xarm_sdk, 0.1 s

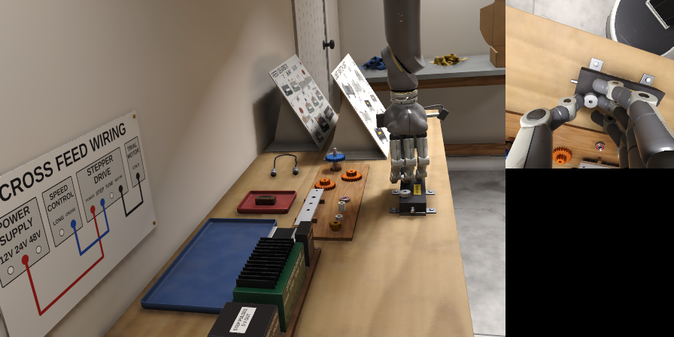R 507 -162 57, 0 0 -100, -60 80 0, 20, tips 0 -21 176, 30 13 176, 0 22 179, -30 13 176. Base. Camera -36 990 520, 64 -70 -32, -76 -64 -11
arm.set_servo_cartesian([506.7, -162.2, 56.7, -180.0, 0.0, -143.0])
arm.set_gripper_position(112)
arm.move_thumb(0.0, -21.0, 175.6)
arm.move_index(30.3, 12.9, 176.3)
arm.move_middle(0.0, 22.4, 178.9)
arm.move_ring(-30.3, 13.3, 176.4)
base.move(0.0, 0.0, 0.0)

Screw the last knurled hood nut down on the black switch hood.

arm.set_servo_cartesian([505.9, -161.5, 56.7, -180.0, 0.1, -147.2])
arm.set_gripper_position(32)
arm.move_thumb(0.0, -11.4, 172.3)
arm.move_index(30.3, 13.3, 176.3)
arm.move_middle(0.0, 12.2, 175.9)
arm.move_ring(-30.3, 13.7, 176.5)
base.move(0.1, 0.0, 0.0)
